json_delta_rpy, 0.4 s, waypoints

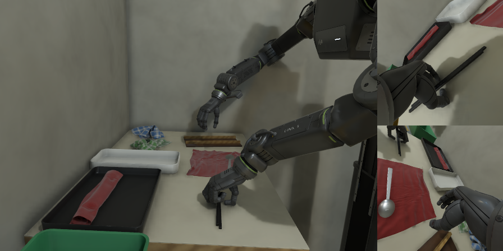R 454 -229 110, -1 -1 -100, 77 64 -1, 37, tips 13 14 105, 18 64 105, 3 64 105, -11 65 102, -23 66 92. L 431 194 -2, 4 0 -100, -100 4 -4, 12, tips 15 -22 90, 15 -57 91, 5 -36 62, -8 -34 56, -18 -32 50. Base. Camera 483 853 373, 5 -97 -24, -100 -6 2

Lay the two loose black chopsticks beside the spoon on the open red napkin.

{"right": {"position": {"x": 0.0, "y": -0.1, "z": 0.0}, "thumb": {"thumb_x": -0.4, "thumb_y": -0.1, "thumb_z": -0.8}, "index": {"index_x": 0.0, "index_y": 0.1, "index_z": 0.0}, "middle": {"middle_x": 0.0, "middle_y": 0.6, "middle_z": 0.0}, "ring": {"ring_x": 0.0, "ring_y": -0.2, "ring_z": 0.0}, "little": {"little_x": 0.1, "little_y": -0.2, "little_z": 0.0}}, "left": {"position": {"x": 0.0, "y": 0.1, "z": 0.1}, "grip": 0.04, "thumb": {"thumb_x": 0.0, "thumb_y": -3.8, "thumb_z": 0.0}, "index": {"index_x": 1.1, "index_y": 8.4, "index_z": 0.1}, "middle": {"middle_x": 0.0, "middle_y": -0.3, "middle_z": -0.3}, "ring": {"ring_x": 0.0, "ring_y": -0.1, "ring_z": 0.0}, "little": {"little_x": 0.4, "little_y": -0.5, "little_z": -0.4}}, "base": {"forward": 0.1, "left": 0.1, "turn_left": 0.0}}
